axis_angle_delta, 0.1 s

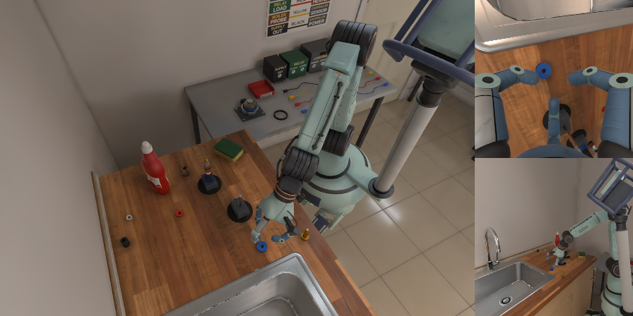R 411 125 58, 45 6 -89, 56 -79 23, 45, tips 0 -31 133, 26 15 132, -26 15 132. Base. Camera 693 372 834, -40 -51 -76, -79 62 0

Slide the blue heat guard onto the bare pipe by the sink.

position: 0.4 0.3 -0.5; gripper: 4.6; thumb: 0.0 0.1 0.0; index: 0.0 -0.1 0.0; middle: 0.1 -0.1 0.0
base: 0.0 0.0 0.0
